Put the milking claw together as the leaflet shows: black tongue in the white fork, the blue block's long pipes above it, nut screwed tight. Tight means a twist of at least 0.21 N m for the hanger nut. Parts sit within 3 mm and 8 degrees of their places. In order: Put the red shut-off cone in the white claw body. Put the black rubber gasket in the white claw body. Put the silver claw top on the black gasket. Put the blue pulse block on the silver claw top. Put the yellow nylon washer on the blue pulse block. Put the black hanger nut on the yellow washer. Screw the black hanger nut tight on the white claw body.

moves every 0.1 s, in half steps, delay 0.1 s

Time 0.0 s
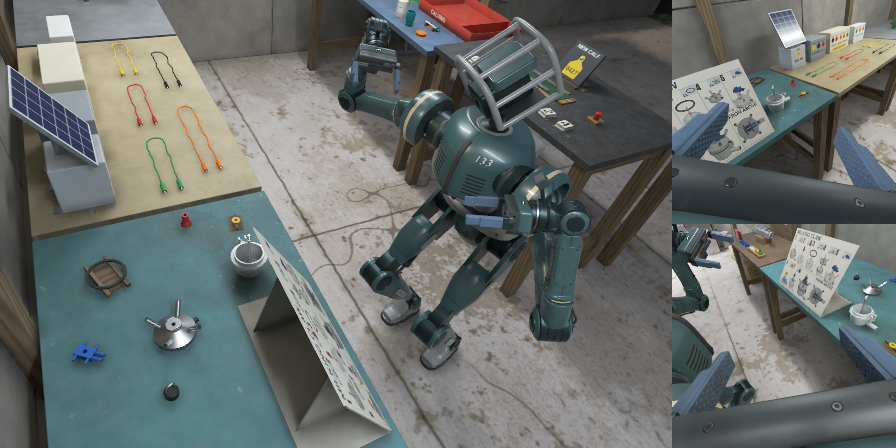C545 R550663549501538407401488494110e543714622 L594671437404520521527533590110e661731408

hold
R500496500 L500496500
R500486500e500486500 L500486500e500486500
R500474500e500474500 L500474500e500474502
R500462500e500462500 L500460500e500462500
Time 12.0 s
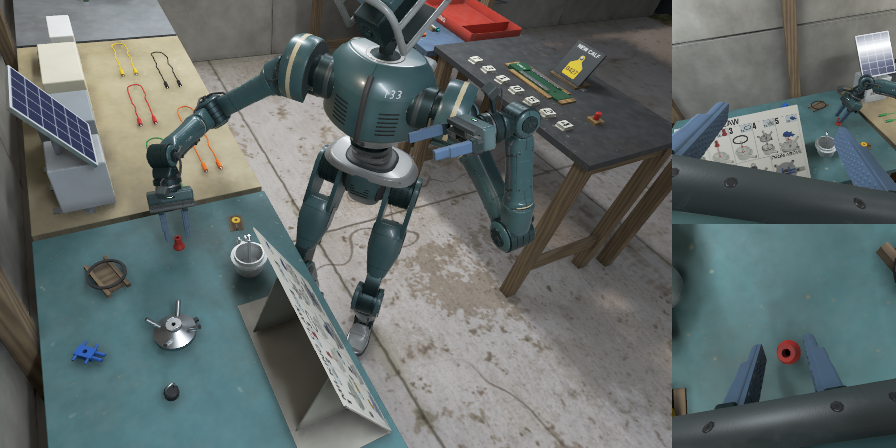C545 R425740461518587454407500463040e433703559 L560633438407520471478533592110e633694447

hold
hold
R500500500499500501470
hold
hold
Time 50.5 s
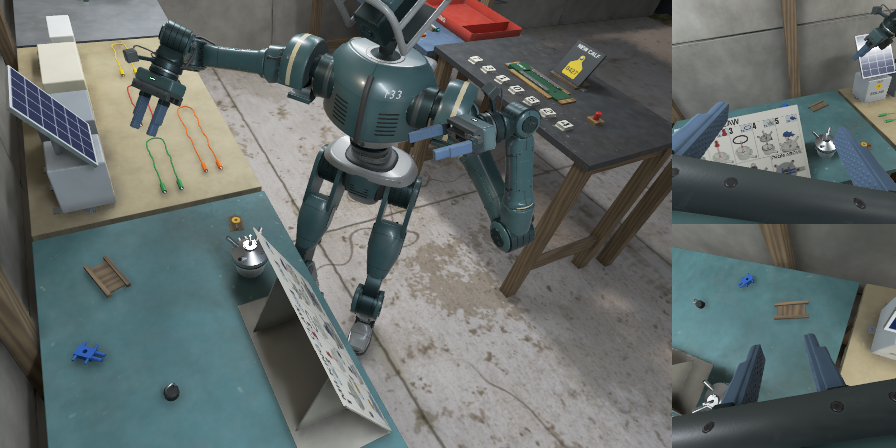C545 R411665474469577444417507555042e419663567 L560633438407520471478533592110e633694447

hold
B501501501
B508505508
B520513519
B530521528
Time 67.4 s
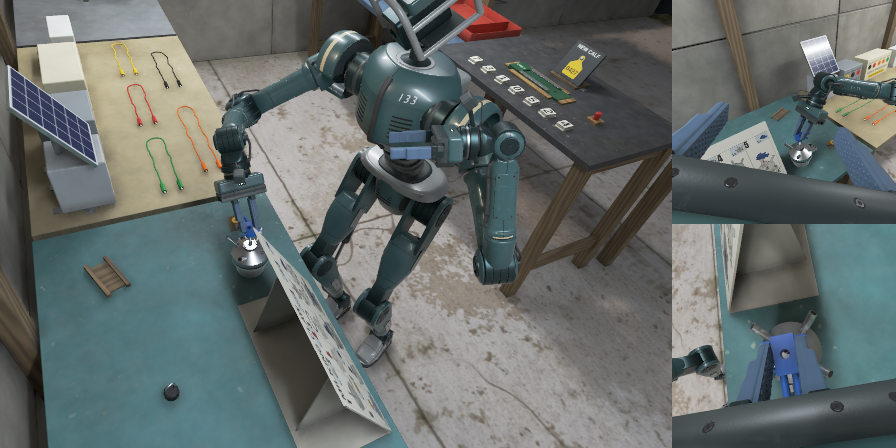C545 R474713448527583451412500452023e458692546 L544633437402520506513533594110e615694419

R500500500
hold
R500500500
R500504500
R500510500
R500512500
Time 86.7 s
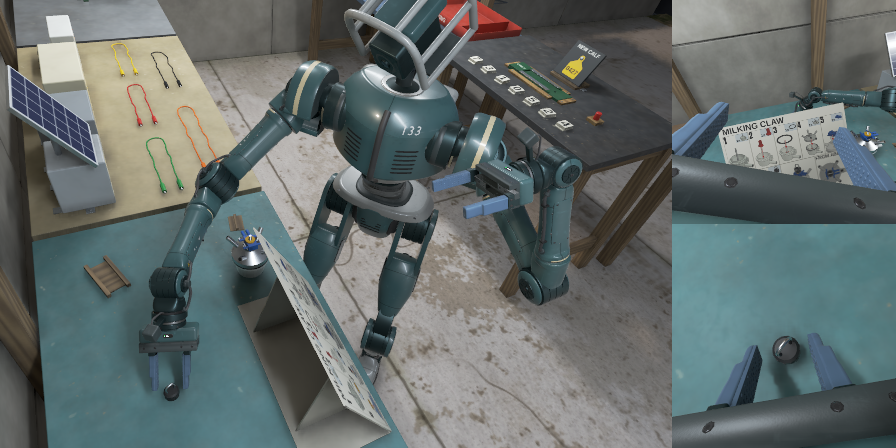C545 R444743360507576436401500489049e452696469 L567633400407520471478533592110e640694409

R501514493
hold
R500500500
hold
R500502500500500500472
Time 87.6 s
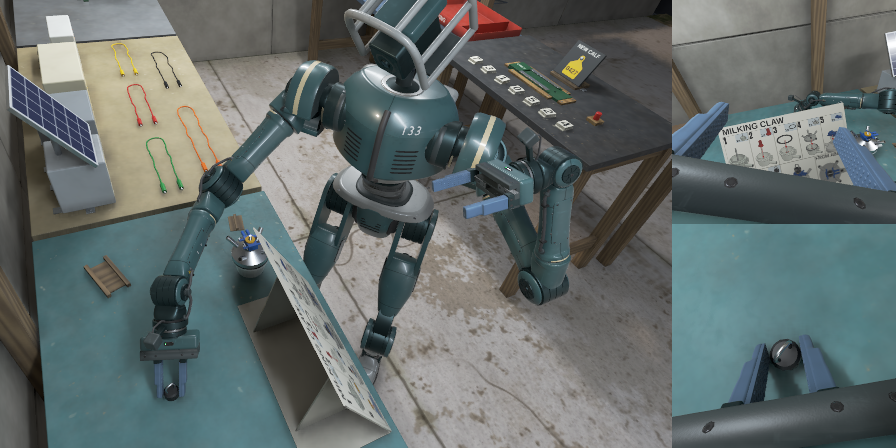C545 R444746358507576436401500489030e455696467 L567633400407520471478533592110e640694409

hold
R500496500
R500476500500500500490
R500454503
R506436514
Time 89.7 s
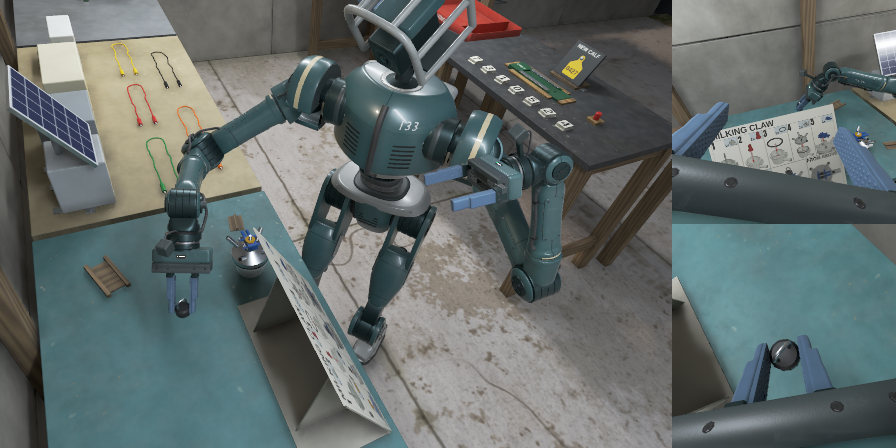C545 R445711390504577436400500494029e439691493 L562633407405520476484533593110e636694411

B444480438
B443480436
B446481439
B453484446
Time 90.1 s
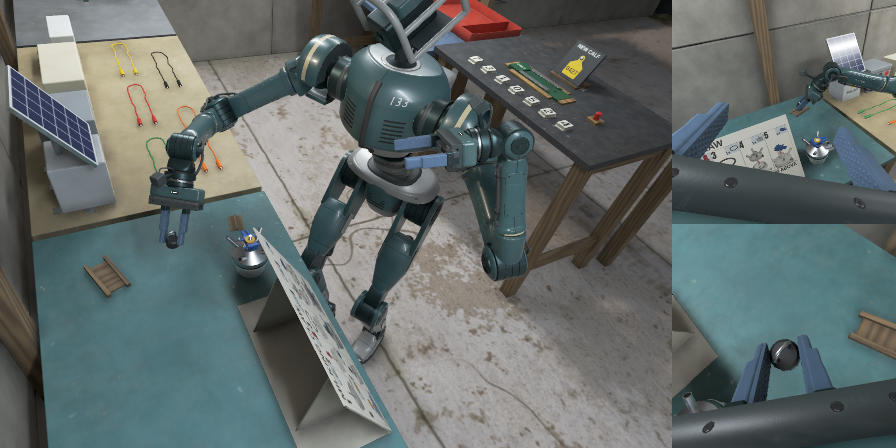C545 R430710438492577436401500512029e442691538 L547633434402520494501533594110e621694423

B463487458
B476491472
B490496488
hold
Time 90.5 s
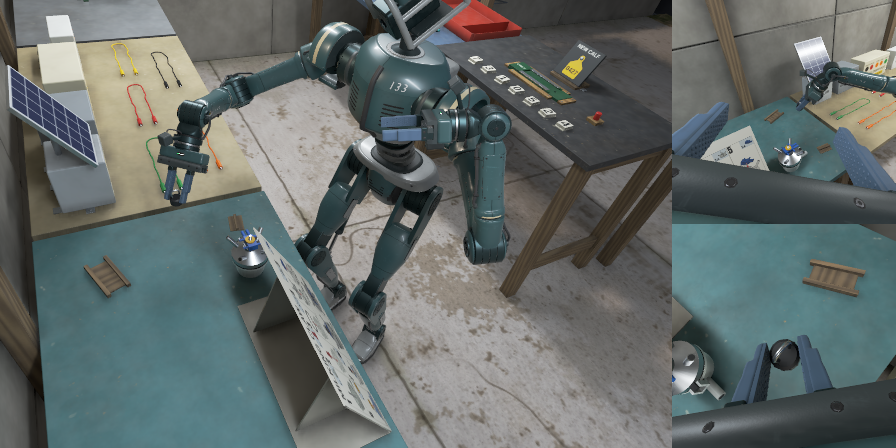C545 R425710468485576437403500523029e449691570 L541633451402520505511533594110e612694433

hold
hold
hold
hold
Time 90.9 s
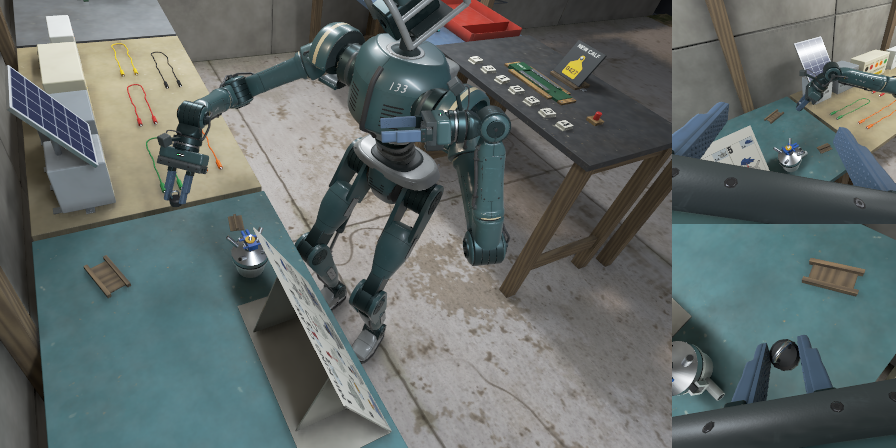C545 R425710466485577438403500523029e449691571 L541633449402520504511533594110e612694432

hold
R527488494500494500500
R554478487500488500500
R582474482500482500500
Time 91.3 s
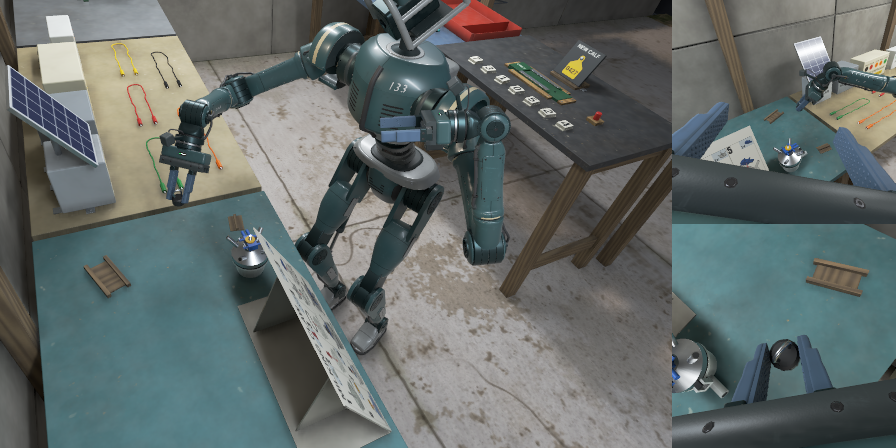C545 R428709466487577437402500521029e449691571 L541633450402520505511533594110e612694433

R599478479500478500500
R609486476500476500500
R610498474500476500500
R606512477501478498500
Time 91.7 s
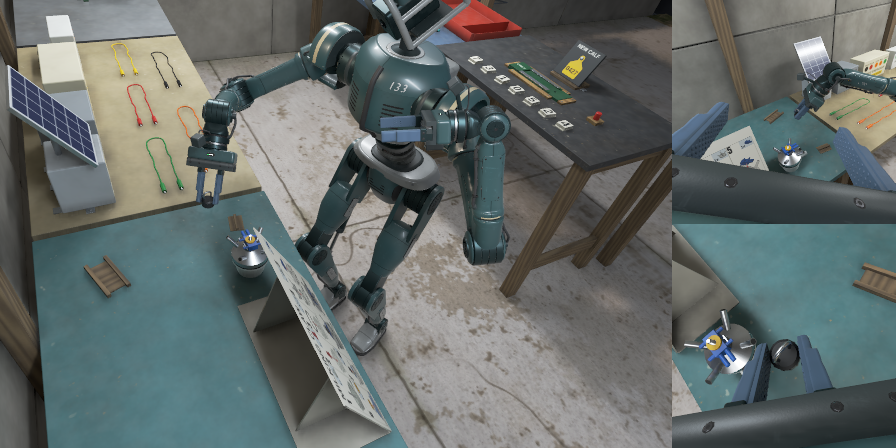C545 R449705461496577436400499505029e450691567 L541633450402520505511533594110e612694433

R601522479499478497500
R582524482498482499500
R558522487500486500500
R529514493500492500500
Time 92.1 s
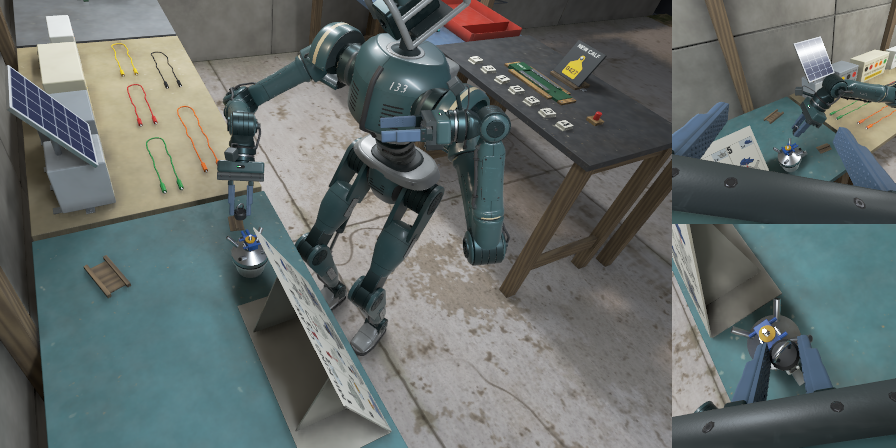C545 R468709457506576436400500491029e453695562 L541633450402520505511533594110e612694433

R509506500
hold
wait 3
R498500499
hold
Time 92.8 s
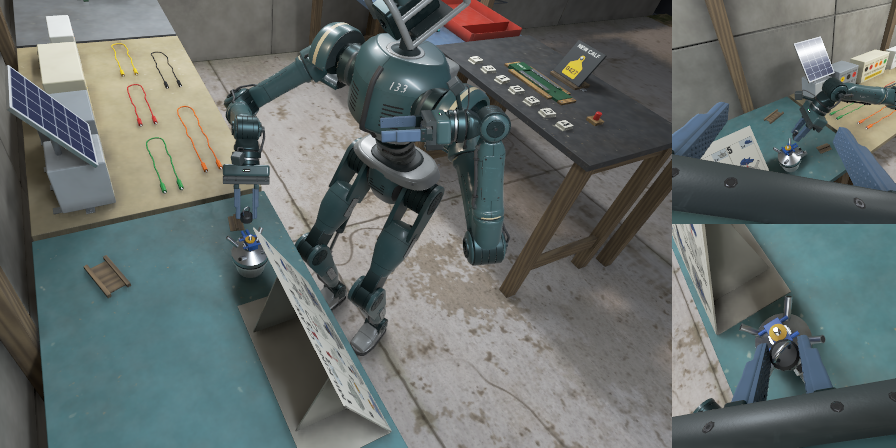C545 R470711457507576436401500489029e454696561 L541633450402520505511533594110e612694433

R499500497
hold
hold
hold
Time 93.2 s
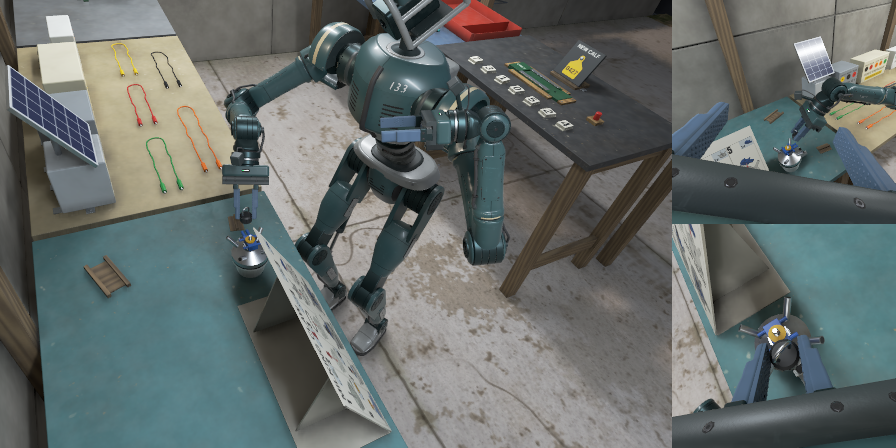C545 R470711456507576436401500489029e454696560 L541633450402520505511533594110e612694433

R510504478
R519510458
R519514454
R514516464
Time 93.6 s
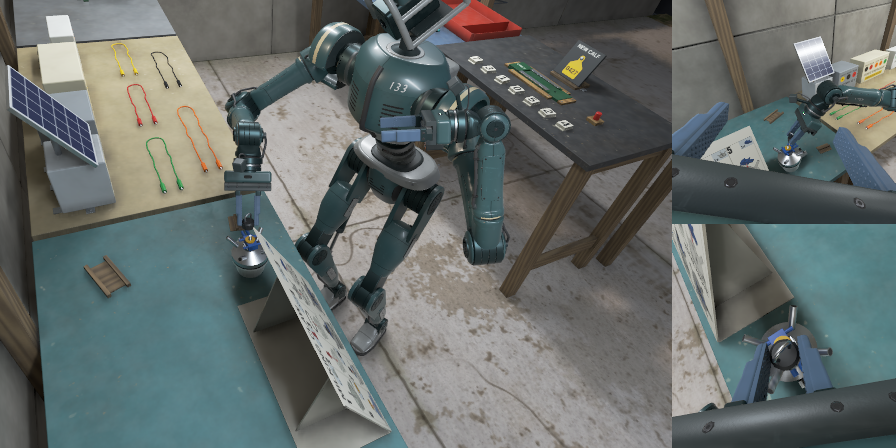C545 R473712451507577436401500489029e456696556 L541633449402520504511533594110e612694433

R508510482
hold
hold
hold
R500502500
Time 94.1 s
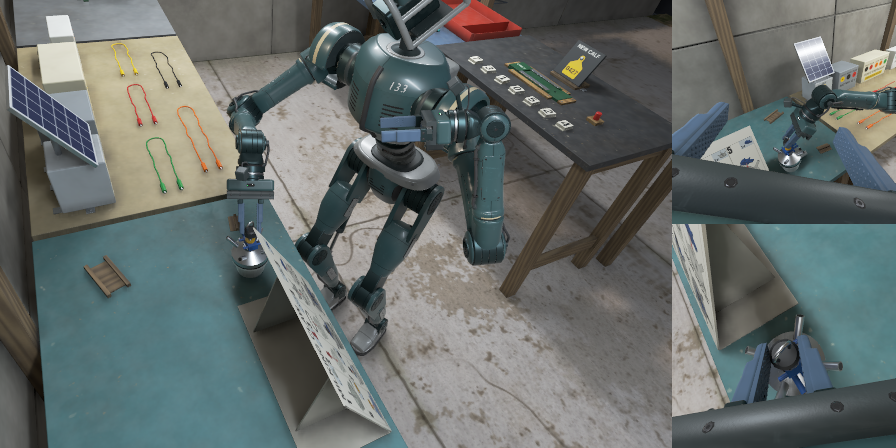C545 R474714447507576436401500489029e458697552 L541633450402520504511533594110e612694433

R500506500
R500510500
R497512501
R497512501
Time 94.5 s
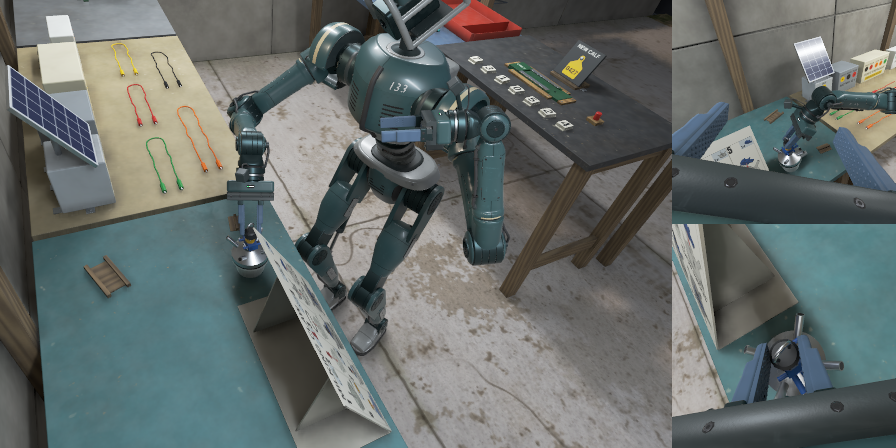C545 R474715447507576436401500489029e458697552 L541633450402520505511533594110e612694433

R500512500
R500510500
R500506500
hold
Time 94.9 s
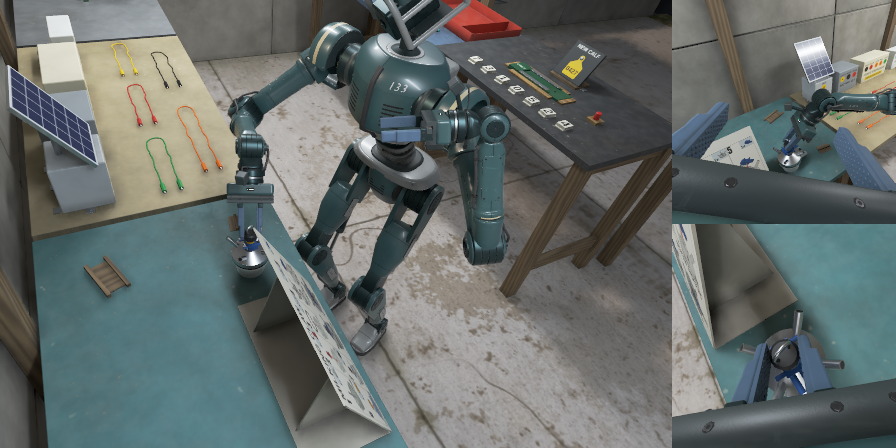C545 R474717447507576436401500489029e458698553 L541633450402520505511533594110e612694433

hold
R500504500500500500512
hold
hold
hold
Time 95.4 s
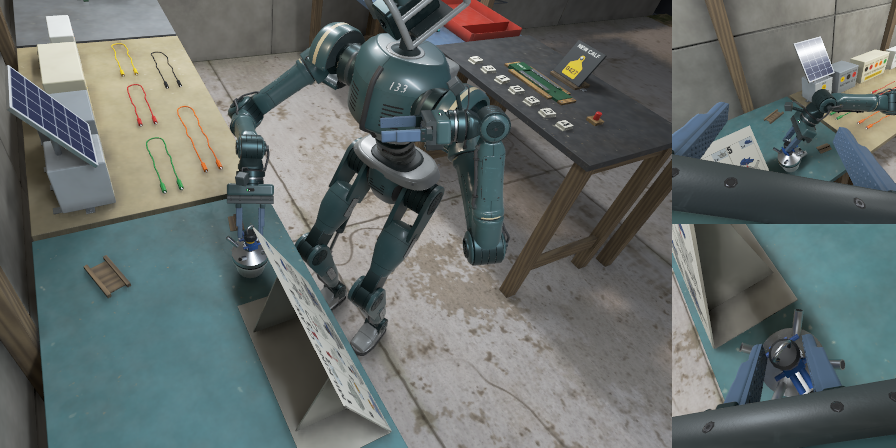C545 R474718447507576436401500489041e458698553 L541633450402520505511533594110e612694433

R499492502
R499474506
R497454512
R497442523
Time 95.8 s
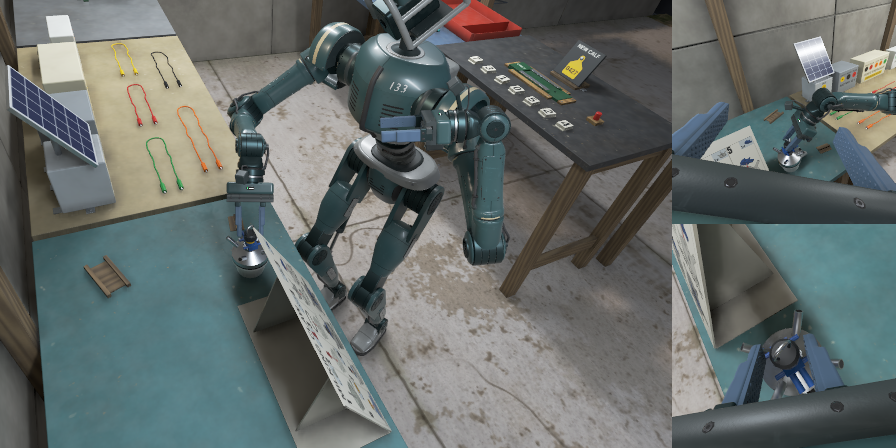C545 R474716448507576436401500489041e458697553 L541633450402520505511533594110e612694433

R498438530
R498448530
R497464523
R497482512
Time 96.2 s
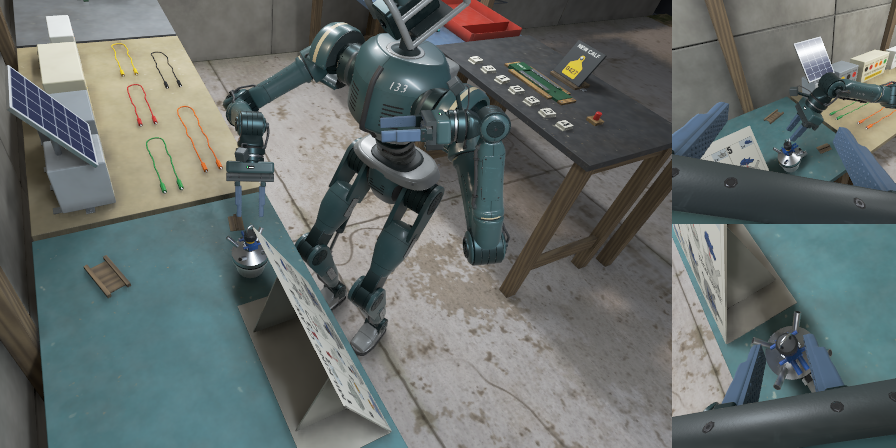C545 R473704453507576436401500489041e454693555 L541633450402520505511533594110e612694433

hold
hold
hold
hold
R492500512495494498500 L487502499503494493493
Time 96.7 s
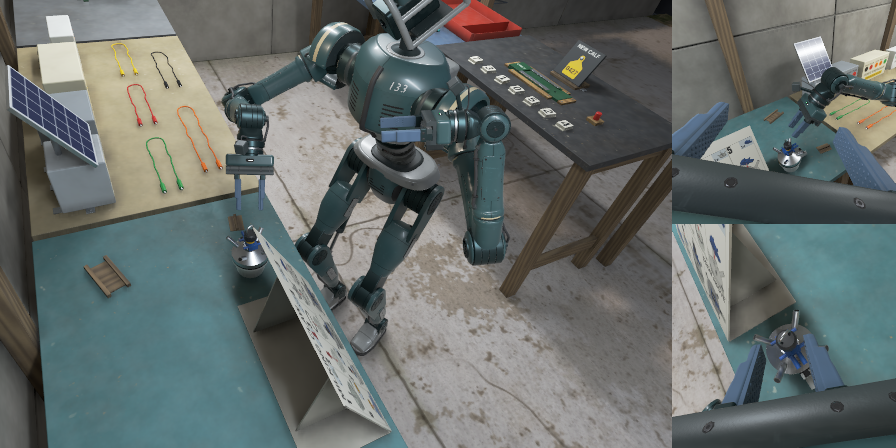C545 R473701455507576436401500489041e453692556 L541633450402520505511533594110e612694433

R483502528488488497503 L470504498508490486482
R471510546485484495500 L455506498512484479500
R464518556481480494500 L447508496513482475483
R463536558479478493500e505526601 L443510496514480473500
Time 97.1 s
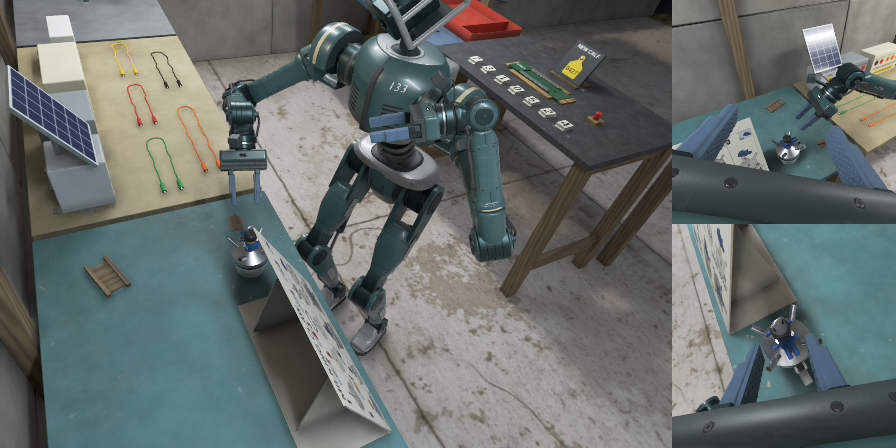C545 R469703462515570430402501480044e452694565 L534634449405531498506526596088e612686429

R467554555481478494500e516530592 L438512497514480473485
R474572543483482495500 L434514497514480473500
R482580531485486495500 L434516497516478474486
R489586519488488497500 L434520497516478474500
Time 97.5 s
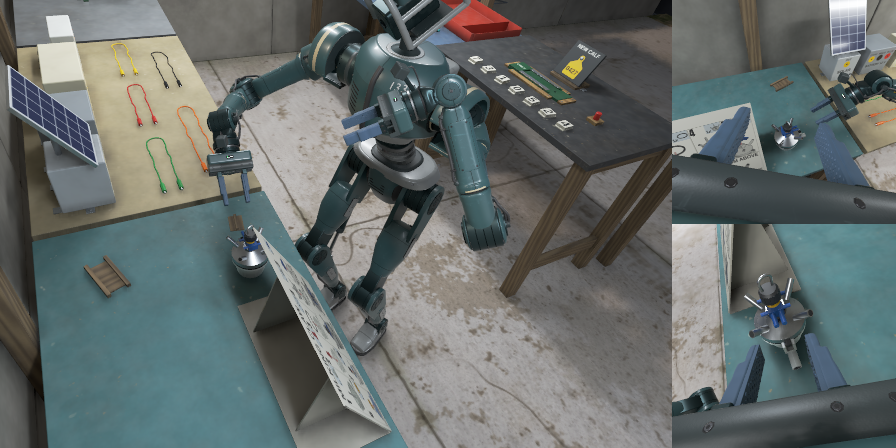C545 R462715472528559424406501466044e454700584 L521637448414550489496515599064e602671423

R494582513490488498500 L431524498514480473488e439444499
R499568506492492499500 L431528498514480473500e453436501
R501548503496494500500 L433530499514480473497e452442505
R500526500e505508498 L435536499516480474500e449452510
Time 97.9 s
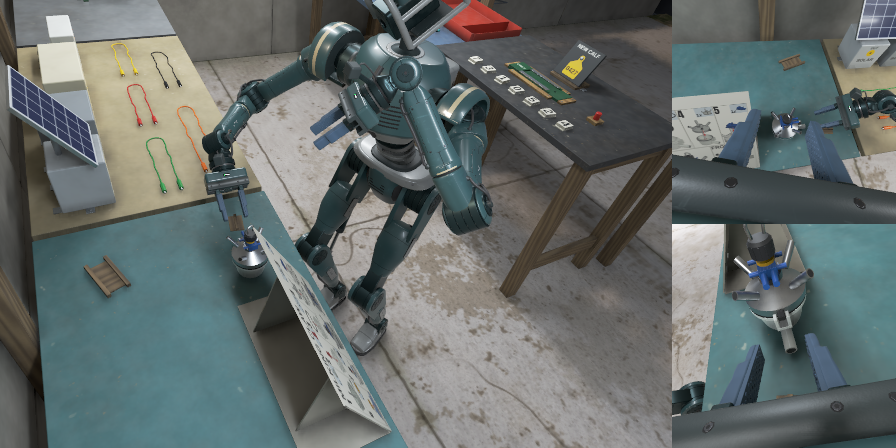C545 R461730474534553423409500459044e460705590 L506642448428567483483506598046e588660423

Re503504499 L435542499516480474500e445462515
R499500502500500500500 L437548498516480474500e441470520
L441554500514480473500e445476519
R500500500 L444560499514480473500e444482523
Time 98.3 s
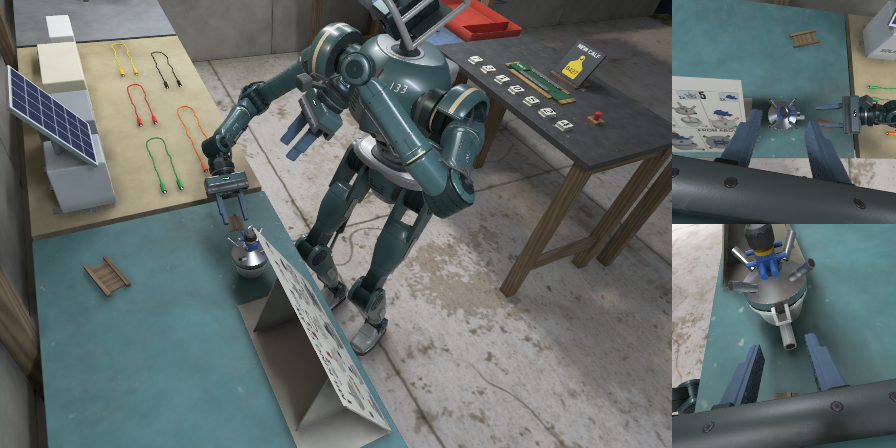C545 R461732475535553423409500458044e461707590 L492651448445582483469500595046e577651426

L447566501516480474500
L452576500516480474500
L455584502514480473500
L463592503514480473500
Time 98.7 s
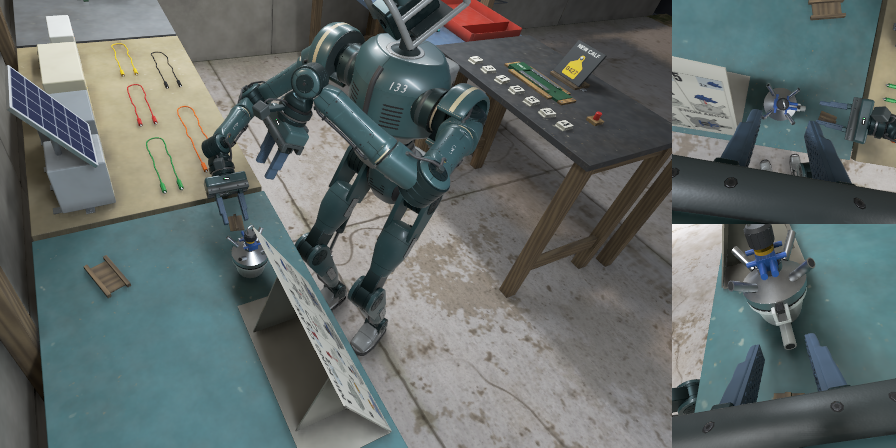C545 R461732474535553423409500458044e461707589 L481666448465593486455497589046e564650431

L470598504513482475500
L475602502512482477500
L482604501512482477500
L488604501512484479500
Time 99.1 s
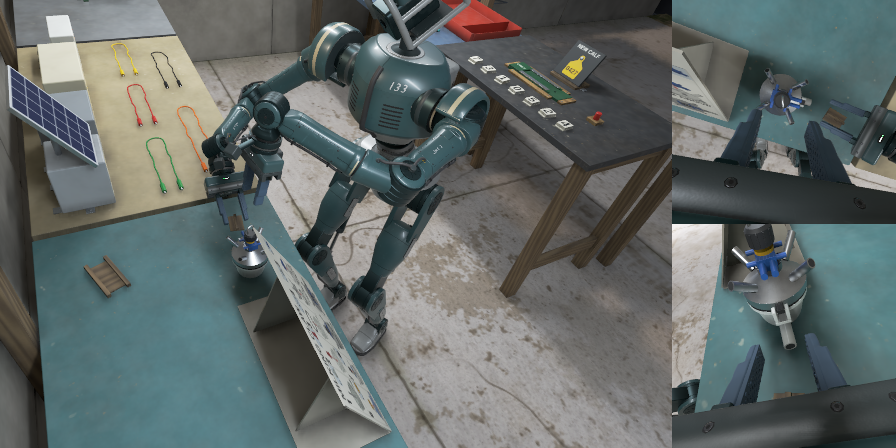C545 R461732474535553423409500458044e461707589 L475687448485599492443498582046e554656437

L494598504511486481500
L497580503508488486500
L499558502507492490500
L500530500
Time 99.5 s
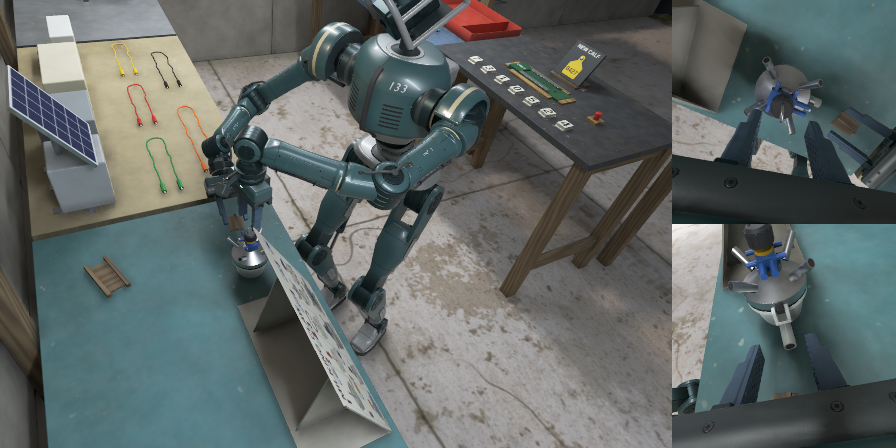C545 R461732474535553423409500458044e461707589 L474706449498600499435500576046e549664443

L500510500501498498500
hold
hold
L500498500
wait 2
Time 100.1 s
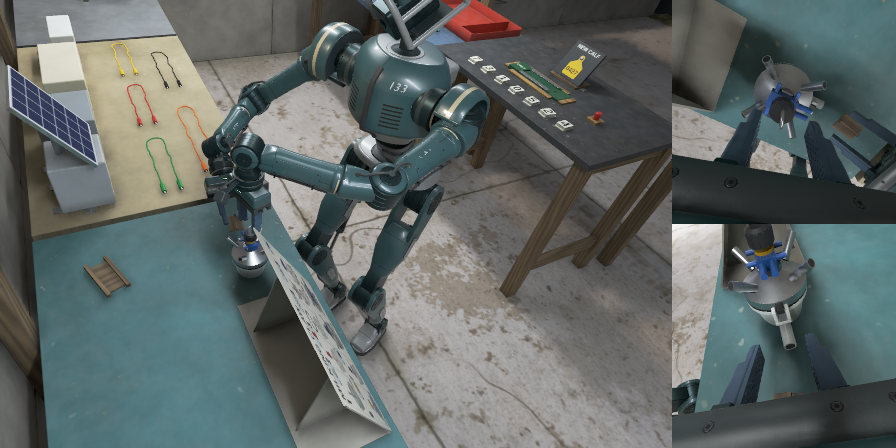C545 R461732474535553423409500458044e461707589 L474708449500600500434500575046e548665444

L498498499
hold
hold
hold
R506520481
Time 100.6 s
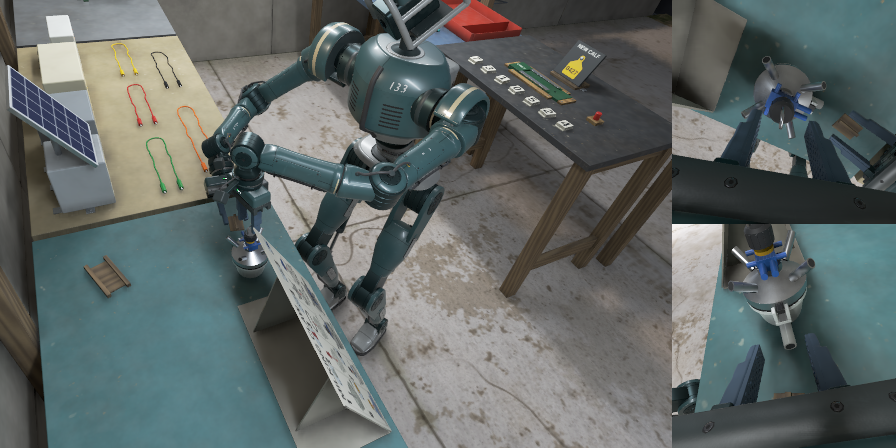C545 R461732474535553423409500458044e461707589 L474708449500600500434500575046e548665444

R512540464500498500500
R517548457 L501500498
R518546460500498500500
R517544466
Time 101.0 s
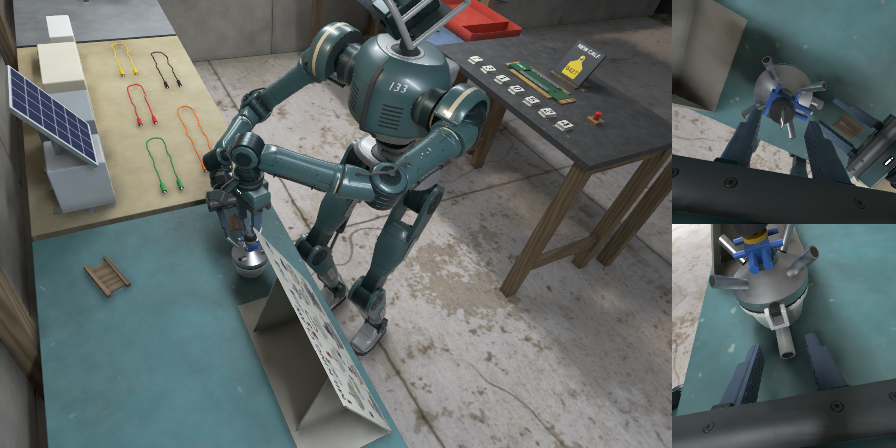C545 R463740467536553423410500457044e463710583 L474708449500600500434500575046e548665444

R513536471
R507520484
R502506495
hold
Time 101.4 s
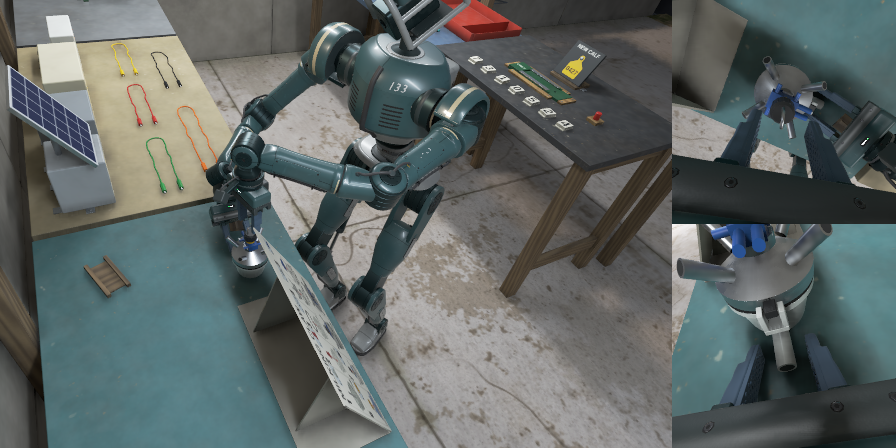C545 R466746462537553423410500457044e466713577 L474708449500600500434500575046e548665444

R500500500500500500464
R500500500
hold
hold
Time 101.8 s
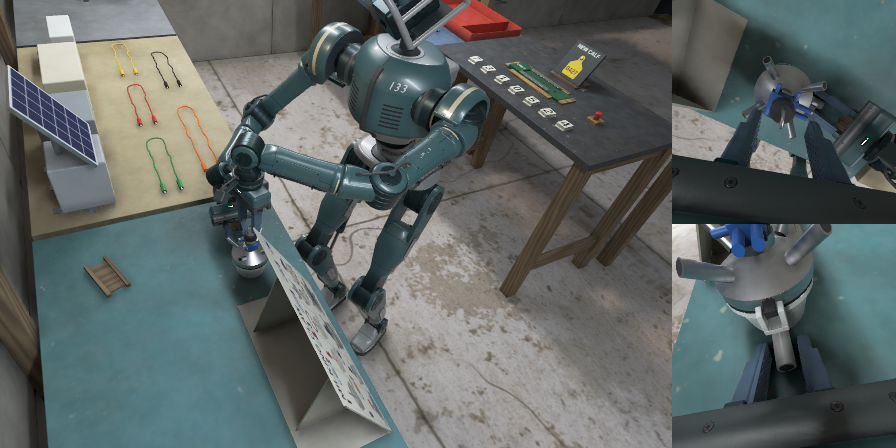C545 R466746462537553423410500457024e466713577 L474708449500600500434500575046e548665444

hold
hold
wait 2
L498522499500500500497
L498544499500500500492
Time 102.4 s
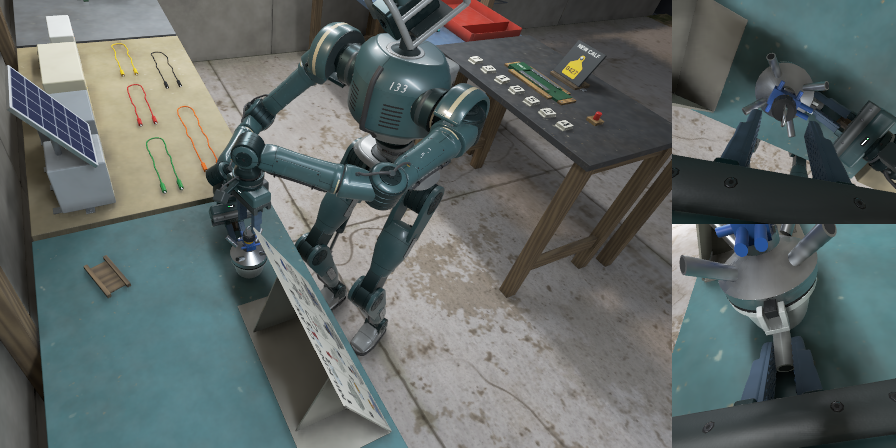C545 R466746463537553423410500457017e466713577 L474708449500600500434500575046e548665444

L500552500
L500540500
L501524498
hold
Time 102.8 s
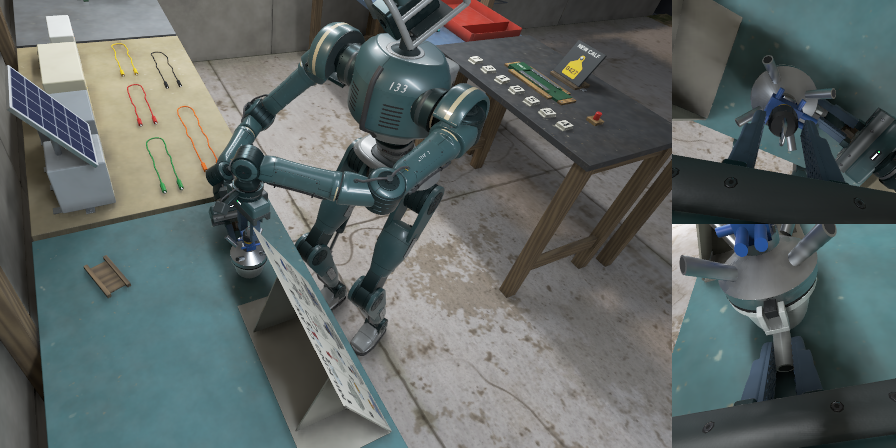C545 R466746463537553424410500457017e466713577 L473717449500600500434500575038e548669444

hold
hold
L500500500500488500500
L500500500500474500500
